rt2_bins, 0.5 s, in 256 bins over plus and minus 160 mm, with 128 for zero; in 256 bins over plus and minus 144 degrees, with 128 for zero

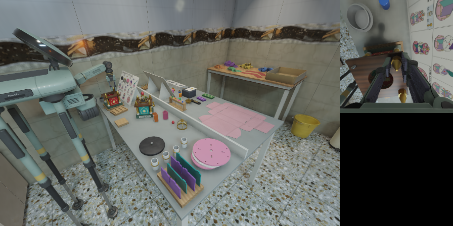R 539 437 151, 0 1 -100, 99 -16 0, 23. Base. Camera 179 -1041 663, 50 70 -51, 80 -60 -4

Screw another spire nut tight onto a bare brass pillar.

0 128 128 128 128 128 74 226 128 128 128
